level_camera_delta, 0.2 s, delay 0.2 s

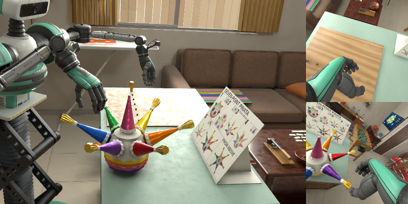R -179 457 1063, 1 100 0, 97 0 -24, 50, tips 15 15 124, 20 79 126, 4 79 125, -12 79 121, -28 82 110. L 13 599 1778, -8 73 -68, -54 -61 -58, 54, tips 15 -13 124, 21 -81 125, 4 -82 125, -13 -81 122, -27 -83 109. Base. Camera 801, 3 37 93, 100 -7 0

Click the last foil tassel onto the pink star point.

R500500500500500500501t500500500i500501500r500500500l500500500 L467520610528493493499t500501500i500500500m500500500r500501500l500500500 B500500500
